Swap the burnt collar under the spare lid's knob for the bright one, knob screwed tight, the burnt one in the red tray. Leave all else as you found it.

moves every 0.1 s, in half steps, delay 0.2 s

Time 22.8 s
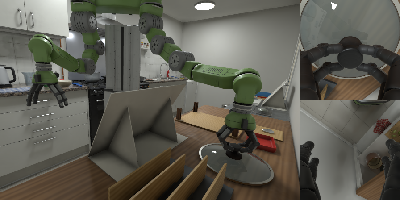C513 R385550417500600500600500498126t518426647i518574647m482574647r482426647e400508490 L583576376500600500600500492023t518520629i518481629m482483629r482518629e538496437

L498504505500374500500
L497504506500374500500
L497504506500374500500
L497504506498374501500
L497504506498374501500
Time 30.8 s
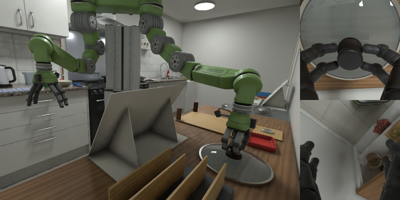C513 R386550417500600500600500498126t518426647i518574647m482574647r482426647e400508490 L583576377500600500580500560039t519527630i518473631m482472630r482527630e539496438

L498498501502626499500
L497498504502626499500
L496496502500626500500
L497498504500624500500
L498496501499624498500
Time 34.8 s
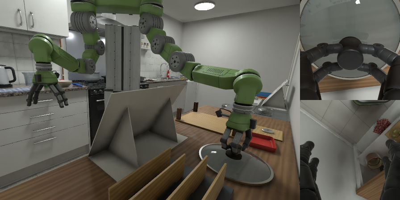C513 R386550417500600500600500498126t518426647i518574647m482574647r482426647e400508490 L583576376500600500573500568024t519520629i518480629m482482629r482518629e538496438

L497502506498374501500t500501500i500500501m500500501r500500501
L497502506498374501500t500501500i500499500m500499500r500501500
L496502505500392500500t500502500i500499500m500499500r500501500
L496500505500474500500t500502500i500498499m500498499r500502499
L497496504500566500500t500506501i500496500m500494500r500506500
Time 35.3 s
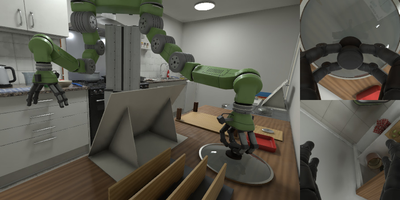C513 R386550417500600500600500498126t518426647i518574647m482574647r482426647e400508490 L584576377500600499471501596028t519522629i518478630m482480630r482520630e538497438

L497496504500614500500i500495501m500493501r500507501
L496496502500626500500t499503501i500496501m500493501r500505501
L496496502500626500500i500498501m500497501r500502501
L499496503500626500500m500500501
L499496503500626500500m500501500
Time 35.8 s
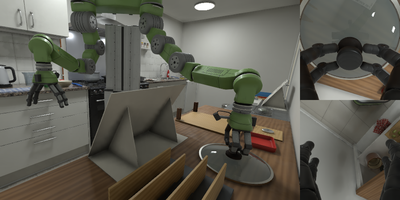C513 R386550417500600500600500498126t518426647i518574647m482574647r482426647e400508490 L583576377500600500536500593039t519528630i518473630m482472630r482527630e538497438

L499496503499626498500
L496498502499624498500
L496498502501624497500
L498496501502626499500
L499498503500626500500
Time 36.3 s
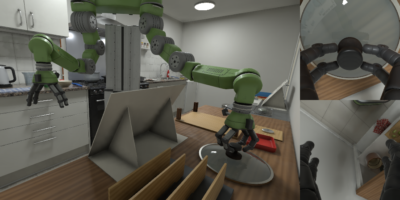C513 R386550417500600500600500498126t518426647i518574647m482574647r482426647e400508490 L583575377500600499600500508039t518528630i518473631m482473630r482527631e538496438

L499496503500624500500
L496500505500624500500
L498496501499626498500
L497498504500626500500
L499496503500626500500
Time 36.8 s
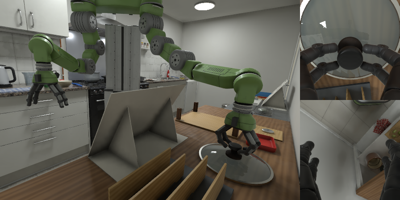C513 R386550417500600500600500498126t518426647i518574647m482574647r482426647e400508490 L583576377500600500550500413039t518527630i518473631m482473630r482527631e539495437

L499496503500626500500
L496498502500624500500
L496498502500626500500
L498496501499626498500
L499498503500624500500t500497500i500503500m500503500r500497500
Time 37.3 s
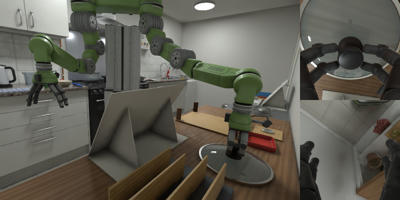C513 R386550417500600500600500498126t518426647i518574647m482574647r482426647e400508490 L583575377500600500444500417039t518527630i518473631m482473630r482527631e539493437

L497498504500626500500t500495500i500505500m500505500r500495500
L499496503500618500500i500505500r500495500
L497498504500576500500t500497500i500505500m500505500r500495500
Lt500501500i500505500m500505500r500495500
L497498504500504500500t500501500i500503499m500503499r500497499
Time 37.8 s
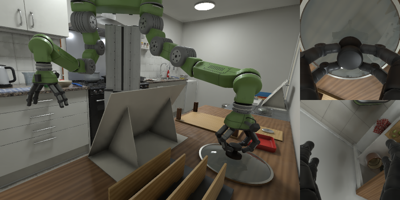C513 R386550417500600500600500498126t518426647i518574647m482574647r482426647e400508490 L583575377500600500401500510030t518523630i518477631m482477630r482523631e539491437

Lt500495497i500511494m500510495r500490494
Lt500490495i500517490m500516491r500483490
L496498502498492501500t500493497i500514493m500512494r500486493
L496498502498450501500m500512495
L496500502500404500500t500493497i500513494r500486494
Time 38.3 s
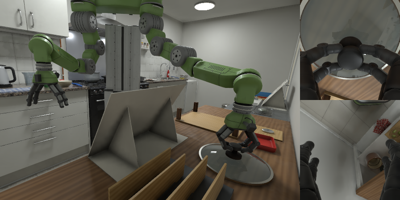C513 R386550417500600500600500498126t518426647i518574647m482574647r482426647e400508490 L583576377500600500401500515025t518521629i518481629m482482629r482519629e539490436

L496500502500380500500t500492496i500515493m500513494r500485493
L498500501500374500500t500491496i500517492m500515493r500483492
L498500501500374500500t500491496i500518491m500516492r500483491
L498500501500374500500
L499500503500374500500
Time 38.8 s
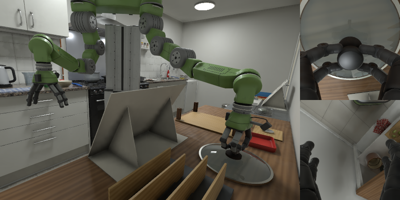C513 R385550417500600500600500498126t518426647i518574647m482574647r482426647e400508490 L583576377500600500427499432024t518521629i518481629m482482629r482519629e539492437

L499500503500374500500
L499500503500374500500
L499500503500376500500
L501502502500374500500
L501502502500374500500
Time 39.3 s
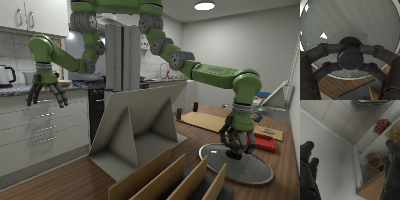C513 R385550417500600500600500498126t518426647i518574647m482574647r482426647e400508490 L583576377500600499529499404024t518521629i518481629m482482629r482519629e538495438

L499500503500374500500
L499502503501374502500
L500502504501374502500
L500502504500374500500
L500502504500374500500
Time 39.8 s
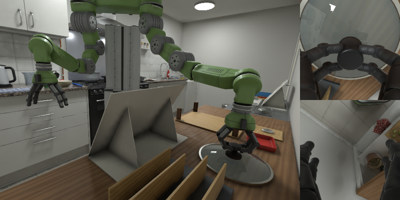C513 R385550417500600500600500498126t518426647i518574647m482574647r482426647e400508490 L583576377500600500599500485024t518521629i518481629m482482629r482519629e538496438

L500502504500374500500
L498502505498374501500
L498502505500376500500t500493497i500513494m500512494r500487494
L498502505500374500500t500498499i500505498m500504498r500495498
L498502505500374500500t500501500i500500501m500500501r500500501
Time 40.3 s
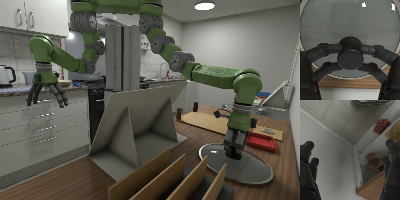C513 R386550417500600500600500498126t518426647i518574647m482574647r482426647e400508490 L583576377500600500557500582024t518521629i518481629m482482629r482519629e538497438

L497502504498374501500t500501500i500499500m500499500r500501500
L497502504498390501500t500502500i500499500m500499500r500501500
L497500504500474500500t500502500i500498500m500498500r500502500
L497496504500566500500t500505500i500495500m500494500r500505500
L497494504500614500500t500504501i500494501m500493501r500506501
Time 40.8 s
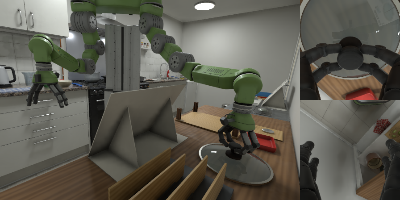C513 R386550417500600500600500498126t518426647i518574647m482574647r482426647e400508490 L584576377500600500459500591029t518524629i518479629m482480629r482521629e538497438

L497496504500624500500t500502501i500495501m500494501r500505501
L497496504500626500500i500498501m500497501r500502501
L497496504500626500500m500499501
L498496501499626498500
L498498501499626498500t500500501
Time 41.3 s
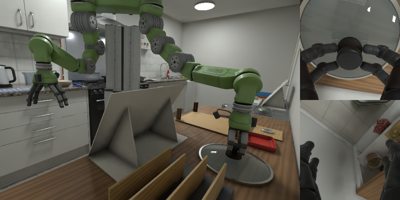C513 R386550417500600500600500498126t518426647i518574647m482574647r482426647e400508490 L583575377500600500556500583039t518527630i518473631m482473630r482527630e538497438

L496498502502626499500
L499496503502626499500
L499496503500626500500
L497498504500626500500
L496498502499624498500
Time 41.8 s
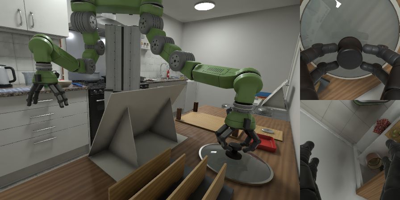C513 R386550417500600500600500498126t518426647i518574647m482574647r482426647e400508490 L583575377500600500599500485039t518528631i518473631m482472631r482527630e538496438

L498498501499626498500
L499498503500624500500
L499496503500624500500
L497498504500626500500
L497498504500626500500
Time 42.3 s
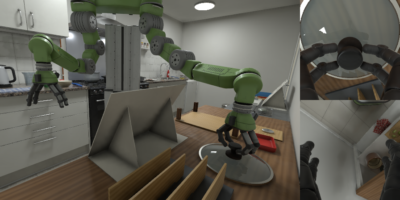C513 R386550417500600500600500498126t518426647i518574647m482574647r482426647e400508490 L583575377500600500530500405039t518527631i518473631m482472631r482527630e539494437

L496496502500626500500
L498496501500626500500
L498498501500626500500
L499496503499624498500t501497500i500503500m500503500r500497500
L497496504499626498500t501495500i500505500m500505500r500495500
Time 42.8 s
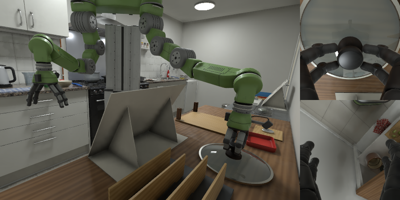C513 R386550417500600500600500498126t518426647i518574647m482574647r482426647e400508490 L583575377500600500427500432039t518527631i518473631m482472631r482527630e539492437

L497498504500618500500i500505500m500505500r500495500
L496498502500576500500t500497500i500505500m500505500r500495500
Lt500498500i500505500m500505500r500495500
L497498504500504500500t500498500m500504500r500500499
Lt500500499i500504498m500504498r500496498
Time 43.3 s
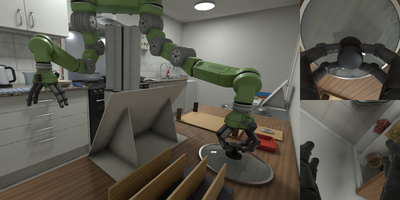C513 R386550417500600500600500498126t518426647i518574647m482574647r482426647e400508490 L583575377501600500401501515028t519522631i518478631m482478631r482522631e539490437

L497500504500492500500t500495496i500512494m500512494r500488494
L497502504500450500500t500492495i500515492m500514492r500484493
L497502504500406500500i500513493
L496502502500382500500i500513494m500513494
L496500502500376500500t499492496i500515492m500514493r500484492
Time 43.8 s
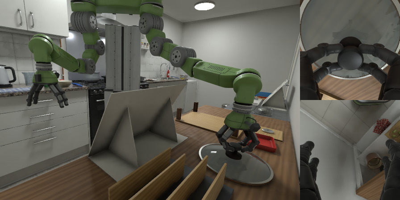C513 R386550417500600500600500498126t518426647i518574647m482574647r482426647e400508490 L583575377500600500400500492024t519521629i518481629m482482629r482520629e539491437

L498500501498374501500t499491496i500517491m500516492r500482491
L498500501498374501500t500490496i500518491m500517492r500481491
L499500503500376500500m500517491r500482491
L499500503500376500500t500490495
L499500503500376500500t500491495
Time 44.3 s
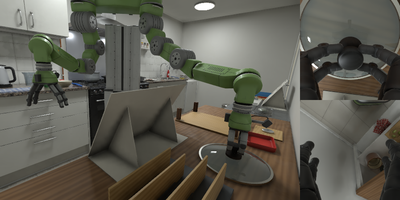C513 R386550417500600500600500498126t518426647i518574647m482574647r482426647e400508490 L583576377500600499462499407023t519520629i518482629m482482629r482519629e539493437

L499500503500376500500
L499500503500376500500
L499500503500376500500t499492496i500516492m500516492r500483492
L499500503500376500500
L499500503500374500500
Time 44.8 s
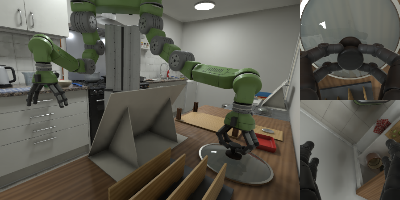C513 R385550417500600500600500498126t518426647i518574647m482574647r482426647e400508490 L583575377500600499566499425022t519520629i518482629m482482629r482519629e538495438

L499500503500376500500
L499500503500376500500
L499500503500376500500
L500500504500376500500
L500500504498376501500
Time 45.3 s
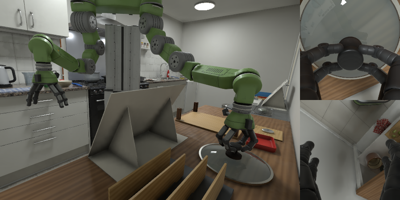C513 R385550417500600500600500498126t518426647i518574647m482574647r482426647e400508490 L583575377500600500597500526023t518520629i518482629m482482629r482519629e538496438

L500500504498376501500
L500500504500376500500
L497500504500376500500t501490496i500517492r500482491
L497500504498376501500
L497500504498376501500
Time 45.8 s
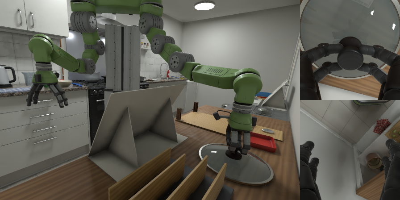C513 R386550417500600500600500498126t518426647i518574647m482574647r482426647e400508490 L583575377501600500520500598023t518520629i518482629m482482629r482519629e538497438

L497500504500374500500
L497498504500382500500
L497494504498424501500t499492496r500483491
L497488504
L499482503500496500500t500493496i500516492m500515493r500484492
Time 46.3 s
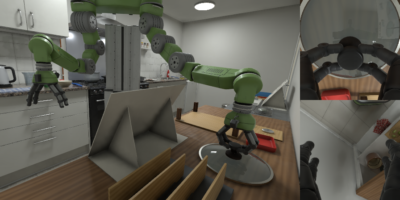C513 R386550417500600500600500498126t518426647i518574647m482574647r482426647e400508490 L583575377500600500424500565022t519520629i518481629m482482629r482519629e538497438

L499482503t500496498i500510496m500510496r500489496
L498488501m500509496
L496494502
hold
hold
